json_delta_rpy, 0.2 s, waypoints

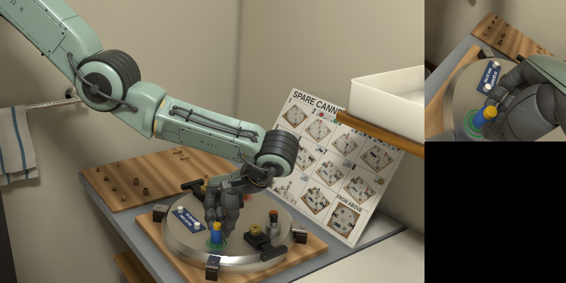R 103 -510 98, -4 7 -100, 80 60 2, 8, tips 20 39 149, 31 76 151, 8 57 146, -13 52 67. Base. Camera -766 -605 696, 90 13 -41, 15 -99 3

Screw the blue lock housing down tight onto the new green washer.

{"arm": {"position": {"x": -0.7, "y": -0.7, "z": -1.2}, "rotation": {"roll": 0.0, "pitch": 0.0, "yaw": -3.5}, "grip": 0.00, "thumb": {"thumb_x": 4.0, "thumb_y": 15.8, "thumb_z": -5.0}, "index": {"index_x": -2.8, "index_y": -15.1, "index_z": -5.1}, "middle": {"middle_x": 0.0, "middle_y": -1.2, "middle_z": 0.3}, "ring": {"ring_x": 0.0, "ring_y": 0.1, "ring_z": 0.0}}}
